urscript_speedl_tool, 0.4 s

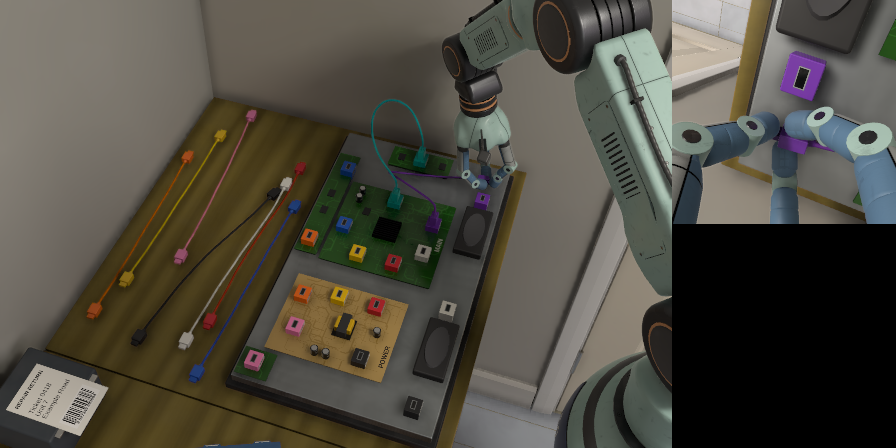R 266 1031 978, 21 97 -15, -80 26 54, 9, tips 0 -12 145, 10 4 145, -12 8 146. Base. Camera 1907, 0 76 65, 100 0 0

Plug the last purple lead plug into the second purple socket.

speedl(in_tool([0.000, -0.011, -0.042, 0.00, 0.00, 0.00]), a=5)
rq_move(255)
set_thumb([0.000, -0.002, 0.003])
set_index([0.000, 0.003, 0.002])
set_middle([0.002, -0.003, -0.001])
set_base([0.000, 0.000, 0.000])
